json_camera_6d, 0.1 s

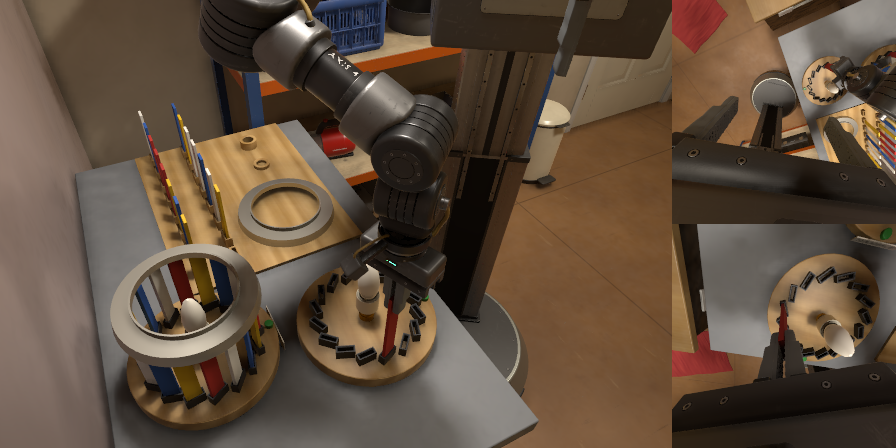R 88 116 724, -1 73 68, -76 -44 47, 5. L 288 -158 483, 0 73 68, -99 -10 10, 110. Base. Camera 759, 0 -73 -68
{"right": {"position": [0.088, 0.116, 0.724], "rotation": [-0.649, 0.515, -0.560, -0.761, -0.444, 0.473], "gripper": 0.005}, "left": {"position": [0.288, -0.158, 0.483], "rotation": [-0.141, 0.674, -0.726, -0.990, -0.097, 0.102], "gripper": 0.110}, "base": [0.000, 0.000, 0.000]}

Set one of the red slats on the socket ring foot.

{"right": {"position": [0.088, 0.120, 0.727], "rotation": [-0.648, 0.516, -0.560, -0.761, -0.443, 0.474], "gripper": 0.000}, "left": {"position": [0.288, -0.157, 0.483], "rotation": [-0.141, 0.674, -0.725, -0.990, -0.097, 0.102], "gripper": 0.110}, "base": [0.000, 0.000, 0.000]}
